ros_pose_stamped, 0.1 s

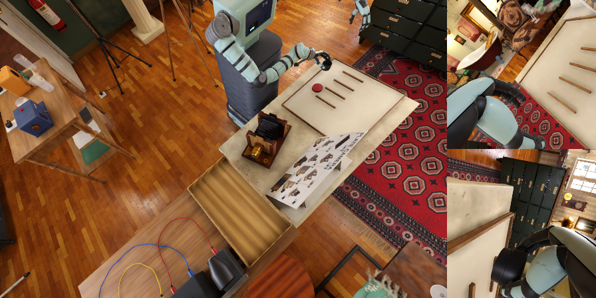R 431 211 79, 81 15 -57, -18 98 0, 44, tips 10 8 104, 20 64 105, 7 65 105. L 460 335 250, 0 0 -100, -98 17 0, 56, tips 13 -4 104, 20 -74 105, 5 -73 105. Base. Camera 859 -707 1037, -43 13 -89, 64 74 -20
right_pose: {position: {x: 0.4314, y: 0.2113, z: 0.0785}, orientation: {x: -0.079, y: 0.883, z: 0.043, w: 0.461}}
right_gripper: {position: 0.0442}
right_thumb: {thumb_x: 0.0099, thumb_y: 0.0078, thumb_z: 0.1045}
right_index: {index_x: 0.0205, index_y: 0.0641, index_z: 0.1051}
right_middle: {middle_x: 0.0069, middle_y: 0.0650, middle_z: 0.1053}
left_pose: {position: {x: 0.4604, y: 0.3348, z: 0.2504}, orientation: {x: -0.642, y: 0.766, z: 0.002, w: 0.001}}
left_gripper: {position: 0.0564}
left_thumb: {thumb_x: 0.0129, thumb_y: -0.0045, thumb_z: 0.1044}
left_index: {index_x: 0.0200, index_y: -0.0737, index_z: 0.1053}
left_middle: {middle_x: 0.0051, middle_y: -0.0733, middle_z: 0.1052}
base: {forward: 0.0000, left: 0.0000, turn_left: 0.000}

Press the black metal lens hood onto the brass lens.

right_pose: {position: {x: 0.4309, y: 0.2114, z: 0.0924}, orientation: {x: -0.079, y: 0.883, z: 0.042, w: 0.461}}
right_gripper: {position: 0.0294}
right_thumb: {thumb_x: 0.0153, thumb_y: 0.0518, thumb_z: 0.0897}
right_index: {index_x: 0.0177, index_y: 0.0410, index_z: 0.0982}
right_middle: {middle_x: 0.0049, middle_y: 0.0419, middle_z: 0.0970}
left_pose: {position: {x: 0.4602, y: 0.3349, z: 0.2504}, orientation: {x: -0.642, y: 0.766, z: 0.003, w: 0.001}}
left_thumb: {thumb_x: 0.0130, thumb_y: -0.0046, thumb_z: 0.1044}
left_index: {index_x: 0.0200, index_y: -0.0730, index_z: 0.1053}
left_middle: {middle_x: 0.0052, middle_y: -0.0735, middle_z: 0.1053}
base: {forward: 0.0000, left: 0.0001, turn_left: 0.000}
